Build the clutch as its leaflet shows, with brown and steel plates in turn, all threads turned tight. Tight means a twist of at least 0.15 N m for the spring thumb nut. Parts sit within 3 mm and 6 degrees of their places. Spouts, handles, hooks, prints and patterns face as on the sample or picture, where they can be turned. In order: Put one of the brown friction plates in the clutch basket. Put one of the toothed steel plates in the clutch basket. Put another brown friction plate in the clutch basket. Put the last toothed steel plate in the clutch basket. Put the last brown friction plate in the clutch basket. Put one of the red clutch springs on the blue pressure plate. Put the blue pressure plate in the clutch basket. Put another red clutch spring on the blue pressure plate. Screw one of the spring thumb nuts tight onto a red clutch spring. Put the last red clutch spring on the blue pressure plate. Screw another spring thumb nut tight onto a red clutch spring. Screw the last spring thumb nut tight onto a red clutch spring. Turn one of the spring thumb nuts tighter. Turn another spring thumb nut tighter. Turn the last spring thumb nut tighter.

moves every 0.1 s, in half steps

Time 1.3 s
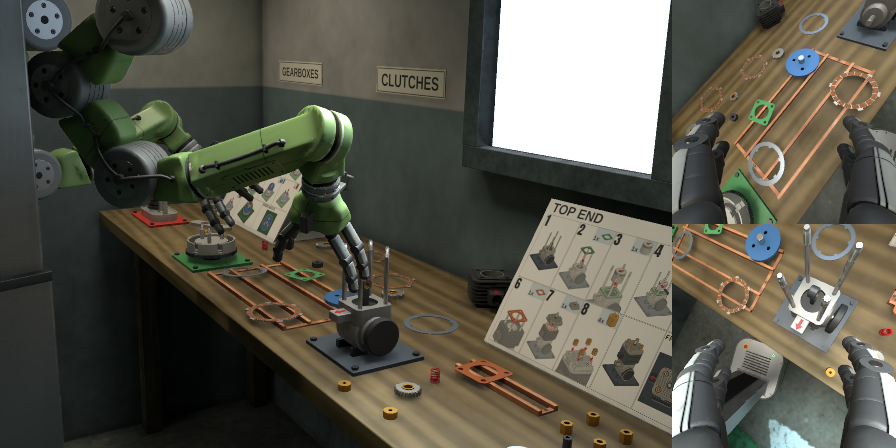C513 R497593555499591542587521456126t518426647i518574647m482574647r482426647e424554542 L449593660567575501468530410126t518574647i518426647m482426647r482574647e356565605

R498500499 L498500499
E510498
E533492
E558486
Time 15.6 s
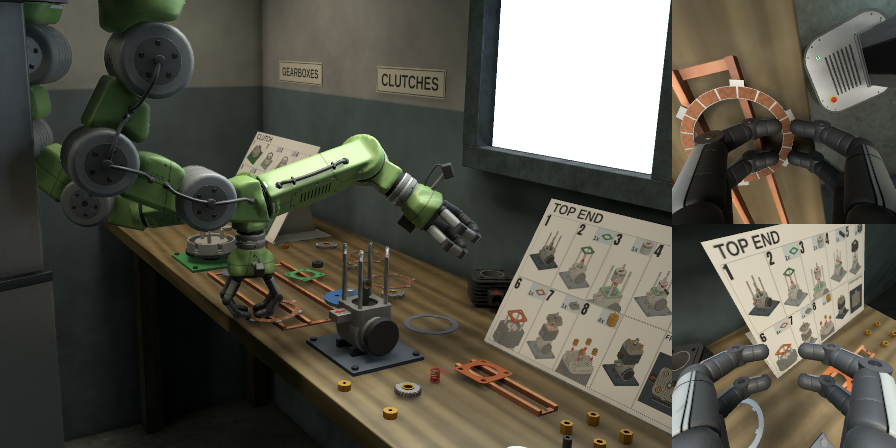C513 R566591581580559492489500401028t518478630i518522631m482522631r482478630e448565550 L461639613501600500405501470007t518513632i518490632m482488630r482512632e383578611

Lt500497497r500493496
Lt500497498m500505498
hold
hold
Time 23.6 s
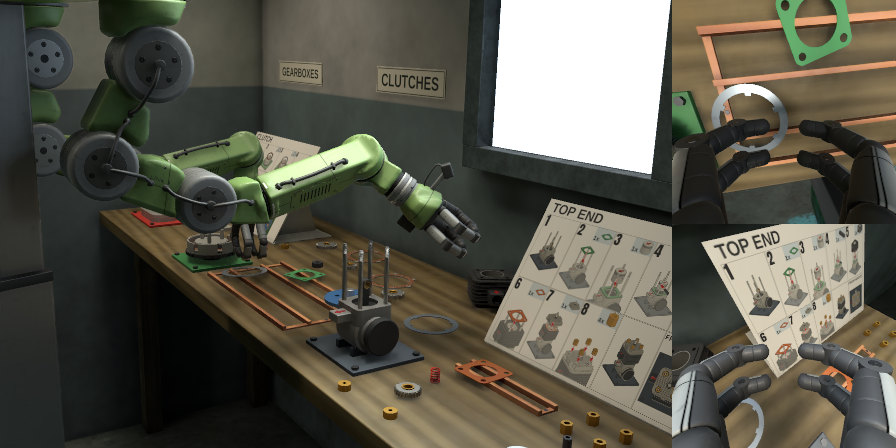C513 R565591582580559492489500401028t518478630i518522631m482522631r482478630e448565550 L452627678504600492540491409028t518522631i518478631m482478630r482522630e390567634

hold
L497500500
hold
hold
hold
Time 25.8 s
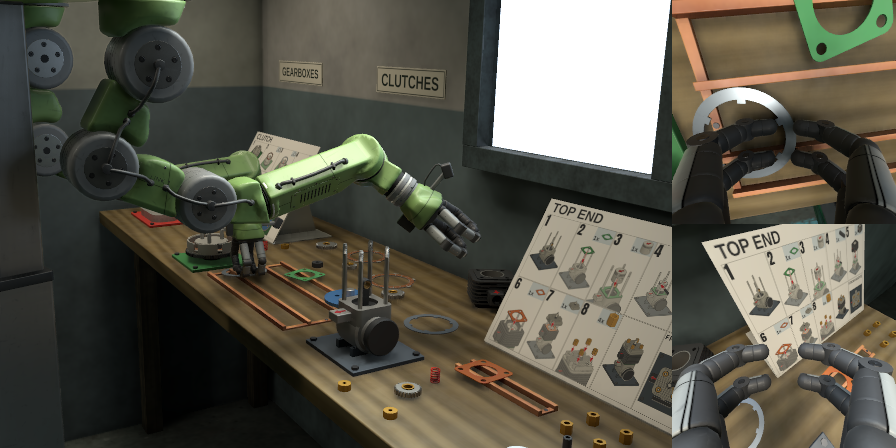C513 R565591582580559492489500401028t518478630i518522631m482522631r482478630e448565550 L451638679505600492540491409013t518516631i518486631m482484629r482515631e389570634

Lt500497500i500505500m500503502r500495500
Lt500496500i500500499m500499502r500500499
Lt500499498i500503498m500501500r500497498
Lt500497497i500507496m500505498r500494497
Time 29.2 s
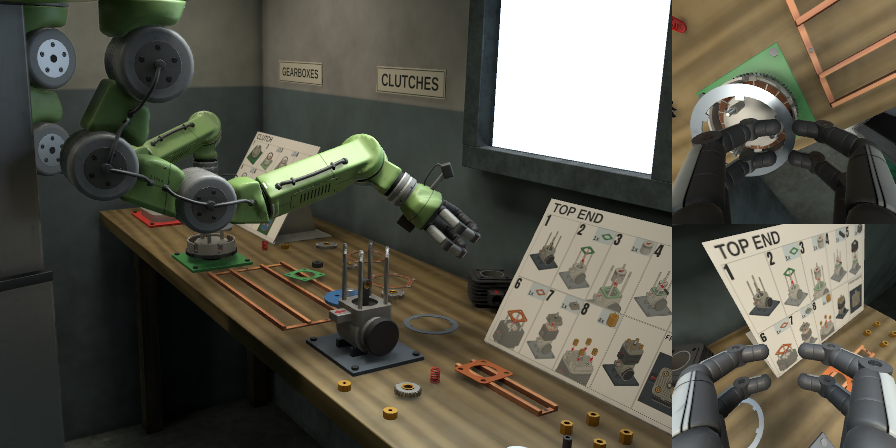C513 R565591582580559492489500401028t518478630i518522631m482522631r482478630e448565550 L422619706500600499500499400010t519515630i518489631m482485630r482512630e381565642

L497540500
L499532499
L499524499
L497512497
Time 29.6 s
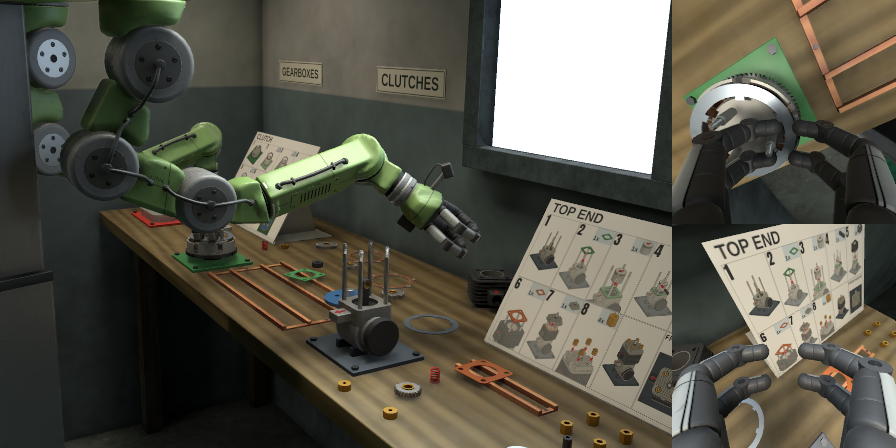C513 R565591581580559492489500401028t518478630i518522631m482522631r482478630e448565550 L422625706499600500500500400010t519515631i518489631m482485629r482513630e381568642

L496508499
hold
hold
Lt500498499i500503499m500504498r500497499
Lt500499500i500501500m500501500r500499500
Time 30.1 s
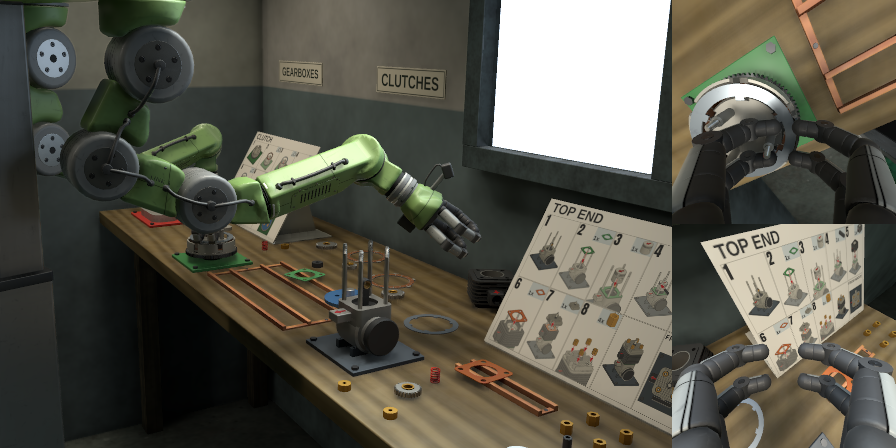C513 R566591581580559492489500401028t518478630i518522631m482522631r482478630e448565550 L422625706499600501500501400010t519515631i518489631m482485630r482513630e381569641

Lt500501500i500499500m500499500r500501500
Lt500502500i500498500m500498500
Lt500503500i500498500m500497500r500502500
Lt500503500i500497499m500496500r500503500
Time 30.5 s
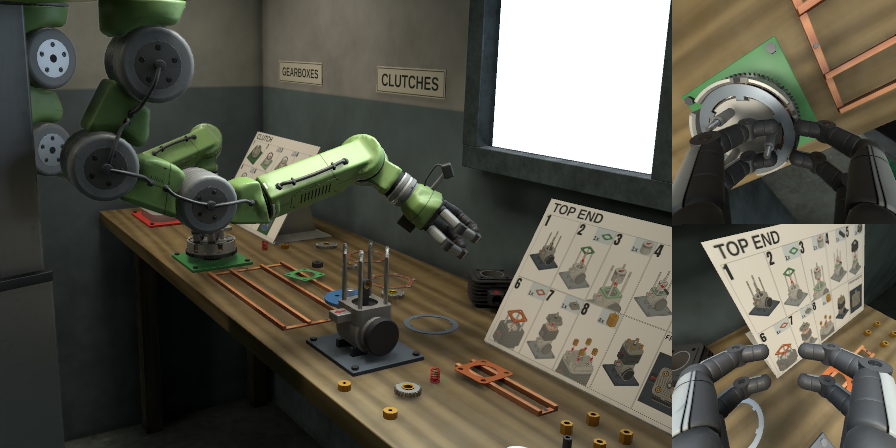C513 R566591581580559492489500401028t518478630i518522631m482522631r482478630e448565550 L422625706499600501500501400015t519517631i518487631m482486629r482514631e381569641

Lt500505500i500492499m500491501r500507500
Li500490499m500488502r500507500
Li500491500m500486502
Li500496500m500486502
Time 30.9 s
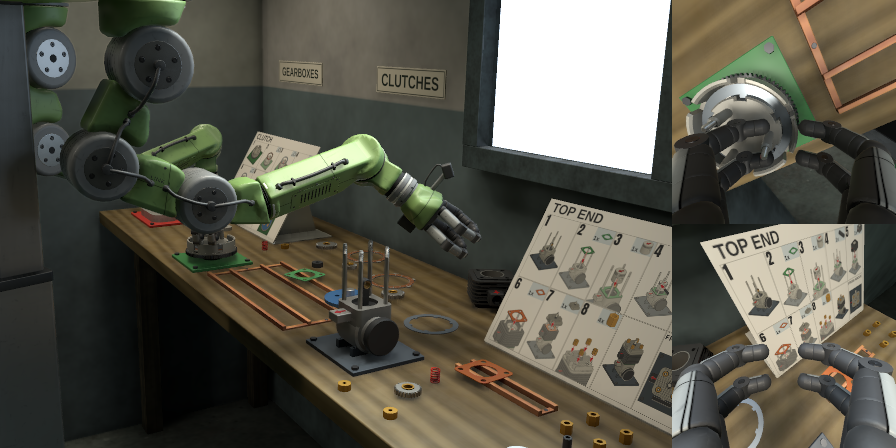C513 R566591581580559492489501401028t518478630i518522631m482522631r482478630e448565550 L422626705499600501500501400028t519522631i518477630m482481629r482521631e381569641

Li500500501m500486502
Li500501500m500487502
Lm500487502
hold
Lm500488503
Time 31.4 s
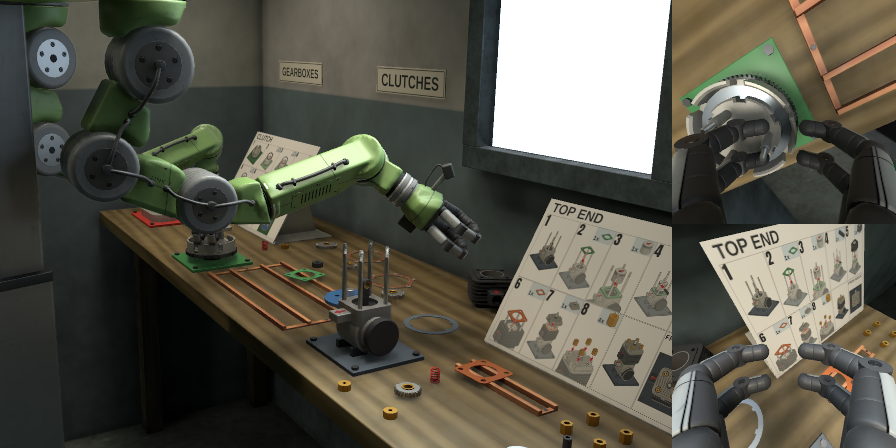C513 R566591581580559492489500401028t518478630i518522631m482522631r482478630e448565550 L423626705499600501500501400028t519522631i518478631m482476630r482522631e381569641

Lm500488503
hold
L493498507
L493484507m500489502
L493464507
L496440504496500496500
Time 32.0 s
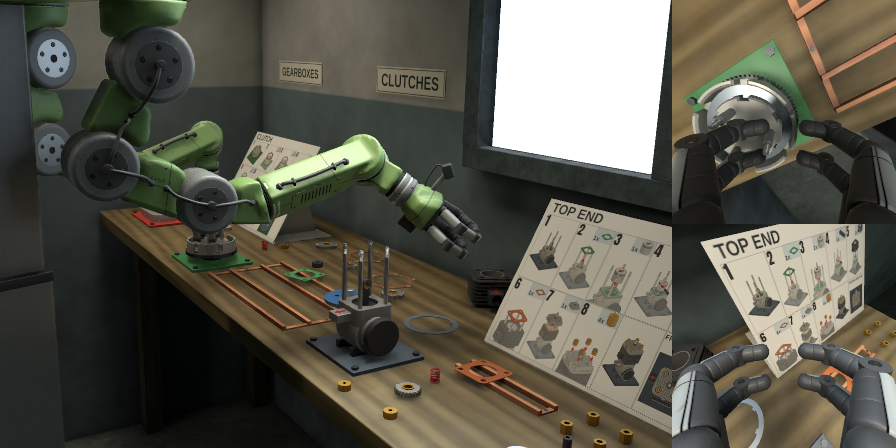C513 R566591582580559492489500401028t518478630i518522631m482522631r482478630e448565550 L422622706499600501500501400028t519522631i518478631m482472632r482522631e381567641

L504426496497500491500m500493501
L531438475495504477500m500502500
L560462453492508463500m500510498
L581480440491510453500m500511498
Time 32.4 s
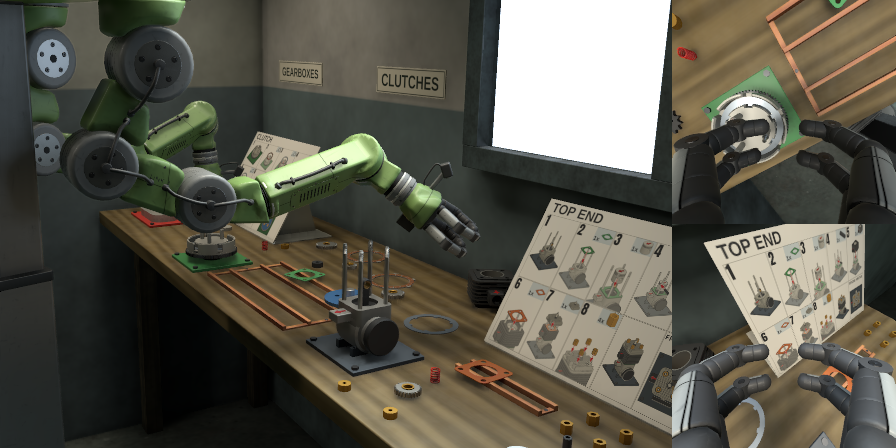C513 R565591582581559492490500401028t518478630i518522631m482522631r482478630e448565550 L429611702514599498497498400028t519522631i518478631m482470632r482522631e379563639

L590486435491512448500
L591490433491512445500m500504499
L591490433492510443500
L590490435494510445500
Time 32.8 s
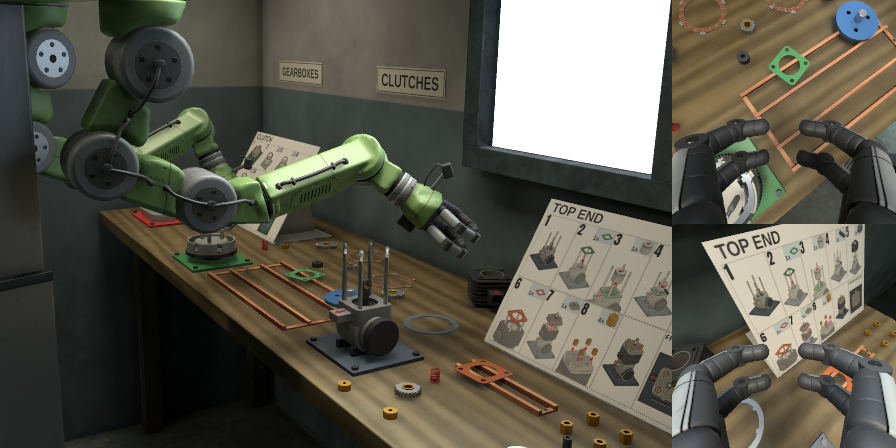C513 R565591582580559492489500401028t518478630i518522631m482522631r482478630e448565550 L449608688548587490488495401028t519522631i518478631m482477630r482522631e376568632

L587492437495508446500
L576492446498508452500
L564494454499506459500
L549496464499504467500
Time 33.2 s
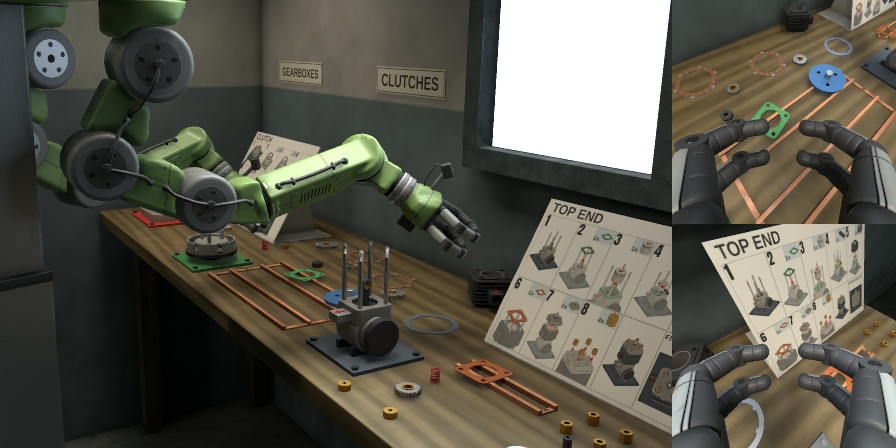C513 R565591582580559492489500401028t518478630i518522631m482522631r482478630e448565550 L466606677573567485481498402028t519522631i518478631m482477630r482522631e373574626

L533498474497502477500
L517498486499502487500
hold
L499498499
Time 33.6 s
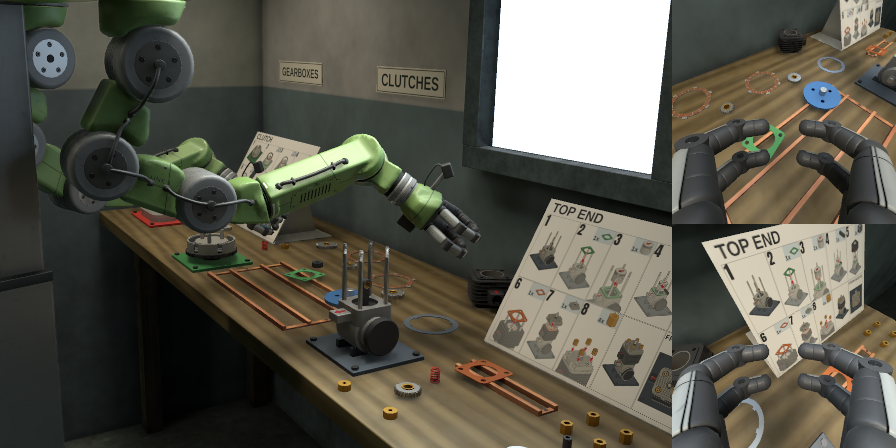C513 R565591582580559492489500401028t518478630i518522631m482522631r482478630e448565550 L471606673579559483480500402028t519522631i518478631m482477630r482522631e372576624

hold
hold
B504504500
B511512501
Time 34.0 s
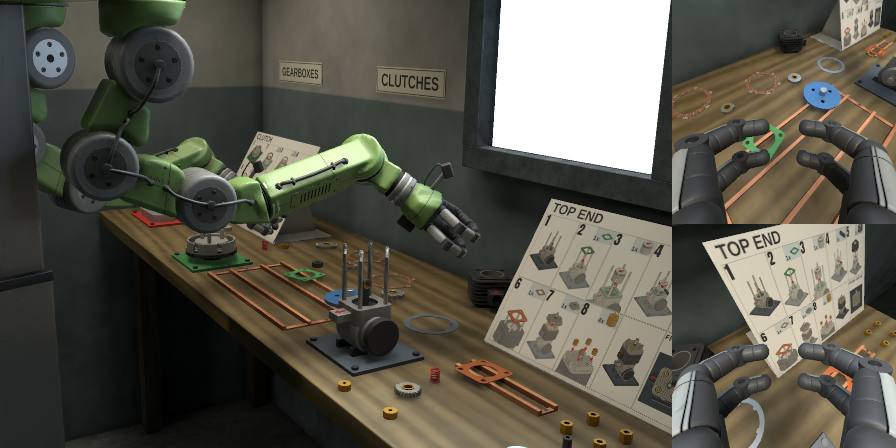C513 R565591582580559492489501401028t518478630i518522631m482522631r482478630e448565551 L470605674579559484480500402028t519522631i518478631m482477630r482522631e372576625

B519521502
B526529503
B533536503
B538542504
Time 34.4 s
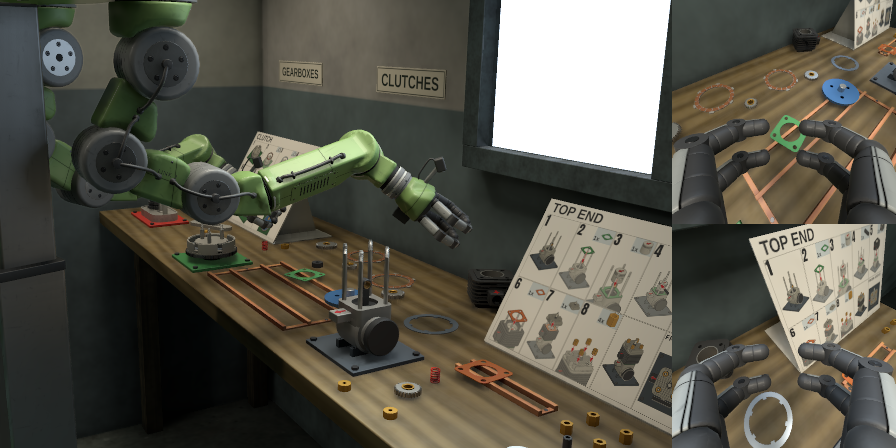C513 R564591601581559492490500400028t518478630i518522631m482522631r482478630e447565566 L468606692579559484481500402028t519522631i518478631m482477630r482522631e371576640

B542546504
B545549505
B547551505
B547552505
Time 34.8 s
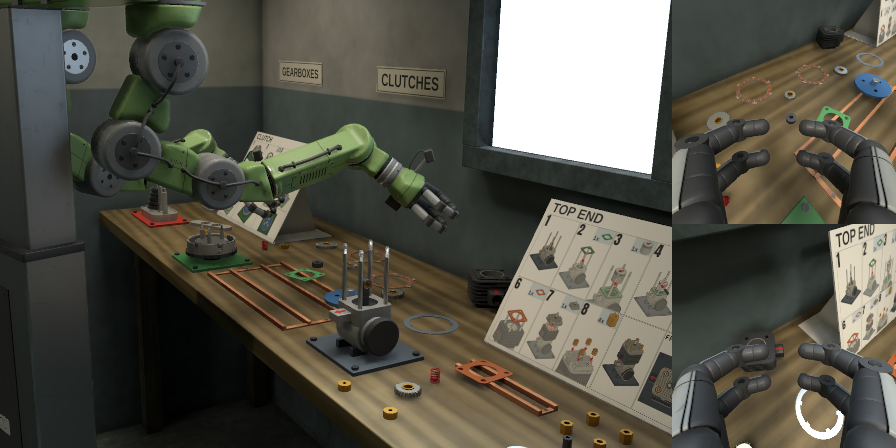C513 R562591632581559494492500400028t518478630i518522631m482522631r482478630e446565594 L465606721579559485482500402028t519522631i518478631m482477630r482522631e368576667

B546550504
B543547504
B539543504
B534538504
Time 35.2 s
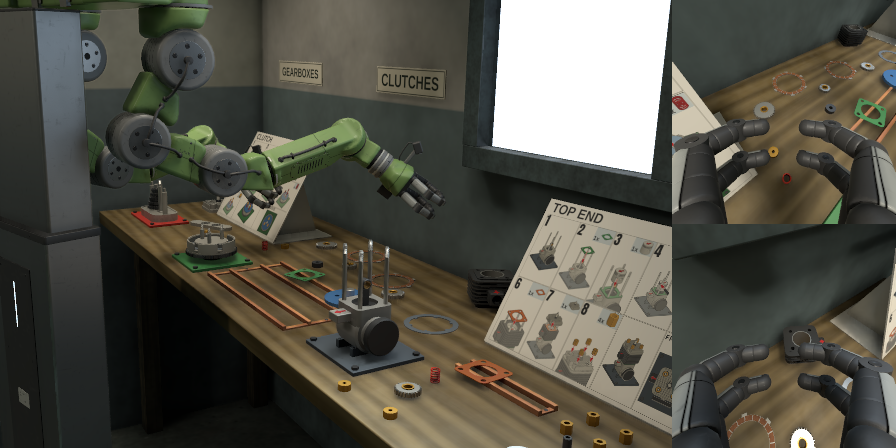C513 R559591660581559494493500400028t518478630i518522631m482522631r482478630e443565621 L461606749580559486483499401028t519522631i518478631m482477630r482522631e365576693

B528531503
B521523502
B514514501
hold
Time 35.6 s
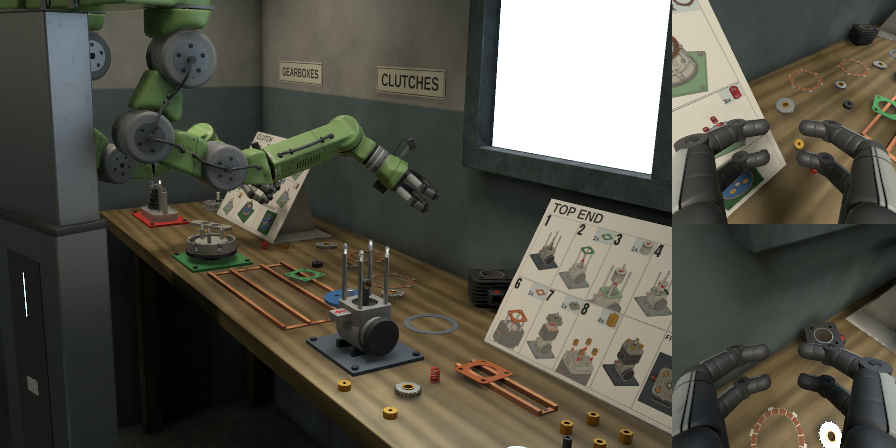C513 R558591673581559495493500400028t518478630i518522631m482522631r482478630e442565636 L460606761580559486484499401028t519522631i518478631m482477630r482522631e363576707

hold
hold
hold
hold
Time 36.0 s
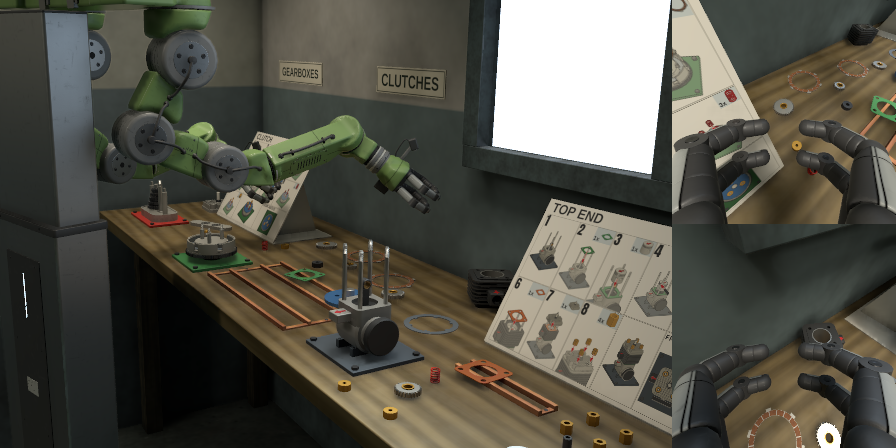C513 R558591671581559495493501400028t518478630i518522631m482522631r482478630e442565636 L460605759580559487484500401028t519522631i518478631m482477630r482522631e364576707

hold
hold
hold
hold
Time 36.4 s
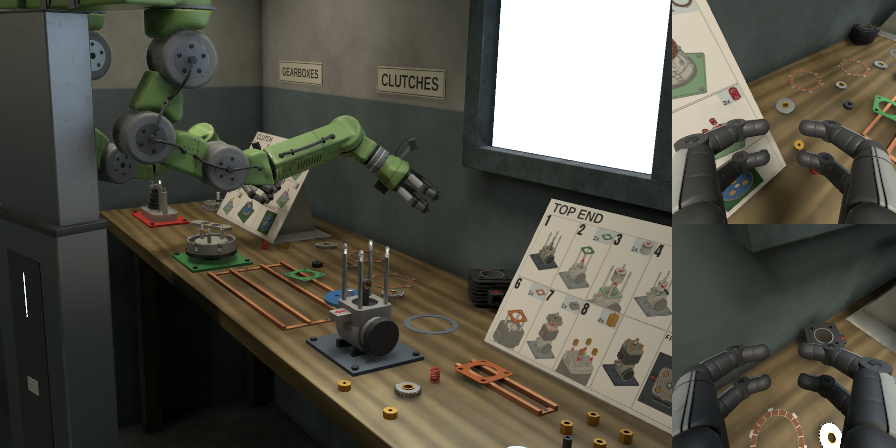C513 R558591672581559495493500400028t518478630i518522631m482522631r482478630e442565636 L460606760580559486484499401028t519522631i518478631m482477630r482522631e364576707

hold
R487512498507506510500
R475530499514512522500
R462546497522518534500
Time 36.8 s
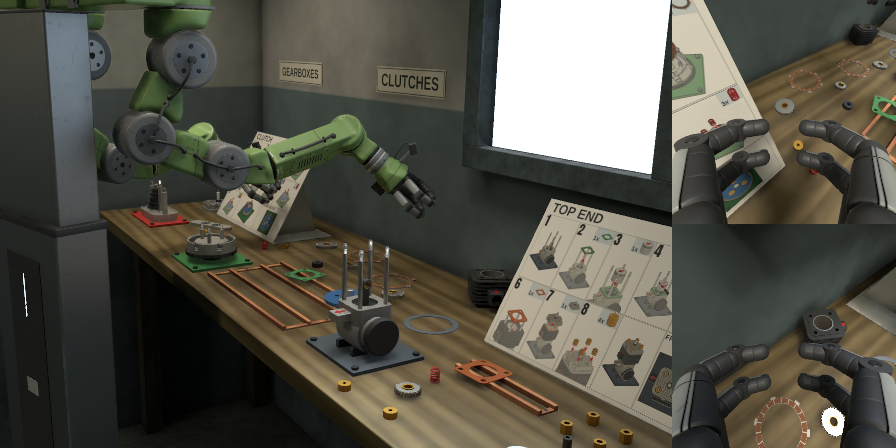C513 R555595672574567495488506401028t518478630i518522631m482522631r482478630e443565636 L460606760580559487484500401028t519522631i518478631m482477630r482522631e364576707

R452558495526524541500
R448564493527528545500
R446566494526530547500
R448566493523534547500
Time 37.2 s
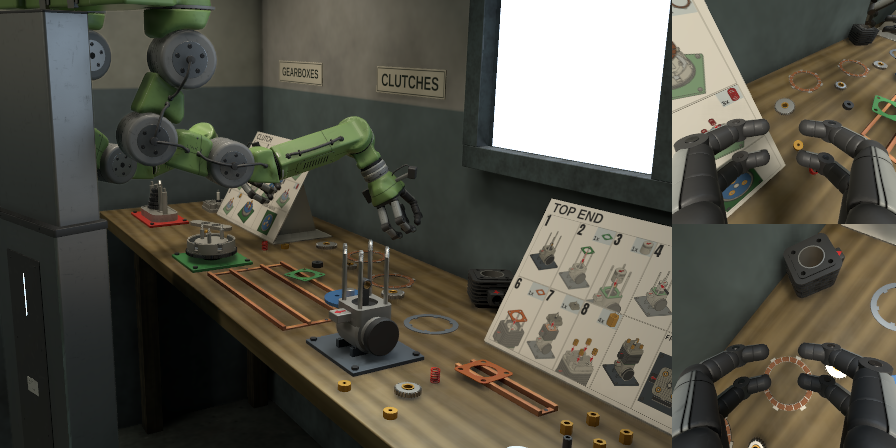C513 R544609671548587497464517408028t518478630i518522631m482522631r482478630e445563637 L460606760580559487484500401028t519522631i518478631m482477630r482522631e364576707

R448566493519536548500
R449566495516534548500
R452562495513534545500
R456554493509530540500
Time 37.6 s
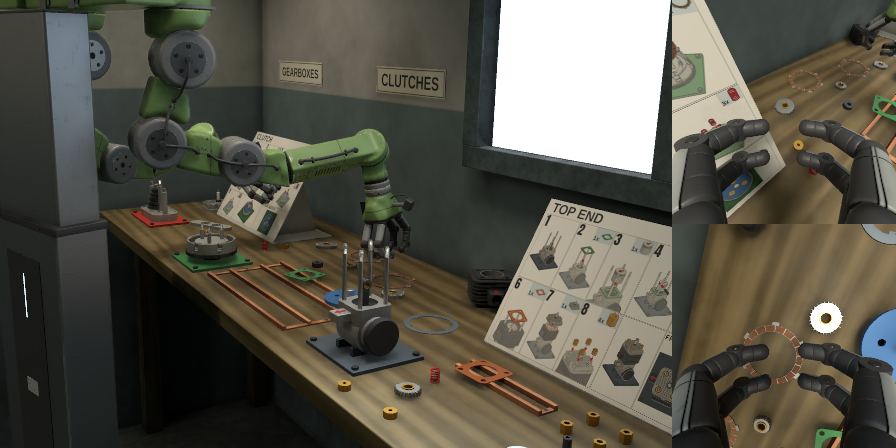C513 R533623670518598499438510422028t518478630i518522631m482522631r482478630e451563638 L460606760580559487484499401028t519522631i518478631m482477630r482522631e364576707

R463544495507526534500
R472534496504518526500
R479524497502514517500
hold
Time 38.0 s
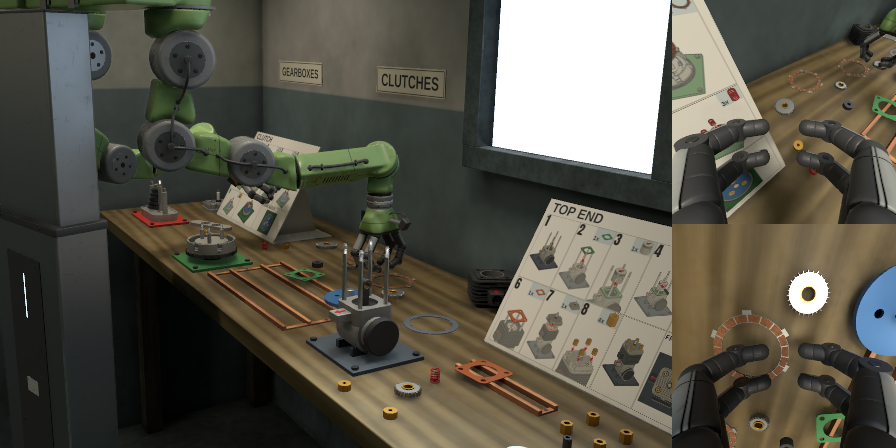C513 R528630670501600500428501431028t518478630i518522631m482522631r482478630e456563639 L460606760580559487484500401028t519522631i518478631m482477630r482522631e364576707

R496502498500502503500
hold
hold
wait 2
R498516504
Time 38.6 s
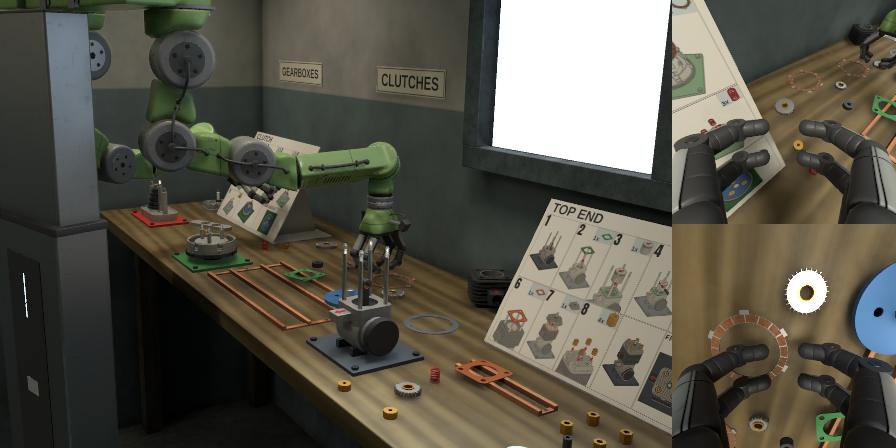C513 R528630669500600500428500431028t518478630i518522631m482522631r482478630e456563639 L460606760580559487484499401028t519522631i518478631m482477630r482522631e364576707

R497536508
R495546510
R497542508
R498534504
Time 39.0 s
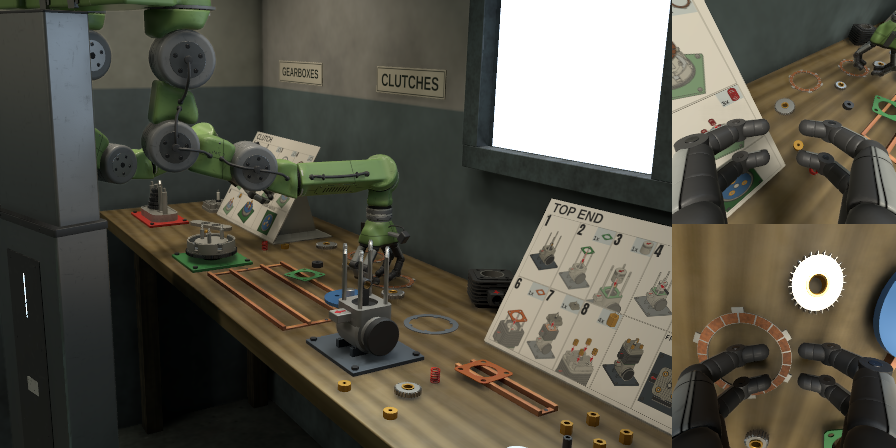C513 R527639671500600500428500431028t518478630i518522631m482522631r482478630e457566640 L460606760580559487484499401028t519522631i518478631m482477630r482522631e364576707

R499524501
R497512500
hold
hold
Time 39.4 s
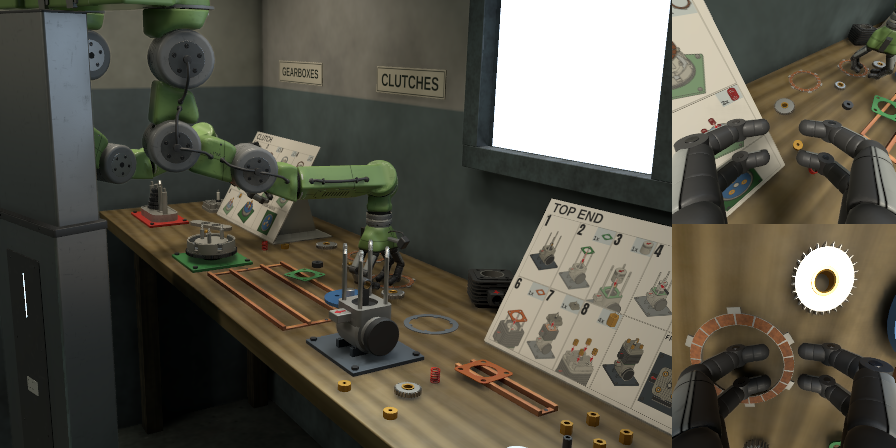C513 R527641671501600500428500431028t518478630i518522630m482522630r482478630e458567640 L460606760580559487484500401028t519522631i518478631m482477630r482522631e364576707

Rr500500501
Rt500503501i500498501m500498501r500502501
R497506500t500505501i500496501m500496501r500504501
R496504498r500504501
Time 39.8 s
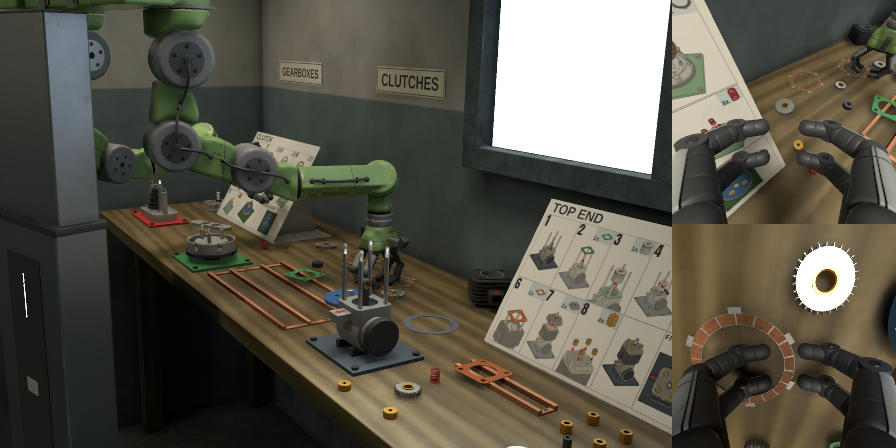C513 R528641672501600500428500431024t518481631i518521630m482521630r482479630e458567640 L460606760580559487484499401028t519522631i518478631m482477630r482522631e364576707

Rt500503500i500495500m500495500r500505500
R497504497t500502500i500495500m500495500r500505500
Rt500502500i500495500m500495500r500505500
Rt500502500i500496500m500496500r500504500
